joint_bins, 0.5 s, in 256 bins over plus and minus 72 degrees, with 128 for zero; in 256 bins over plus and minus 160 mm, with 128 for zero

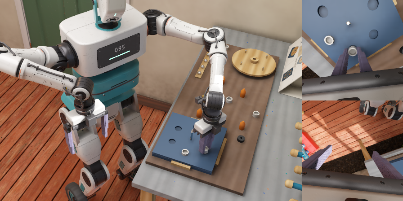R joints -22 128 28 125 120 -72 47, 350 -280 180, 0 0 -100, 0 100 0, 128. L joints 99 19 -109 69 -76 78 -132, 563 124 69, 0 -1 -100, -3 100 -1, 27. Torso joints 362. Base. Camera 1240 -733 1312, -56 47 -68, 61 79 4

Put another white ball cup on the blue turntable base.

128 128 128 128 128 128 128 255 128 129 128 129 128 128 128 35 128 128 128 128
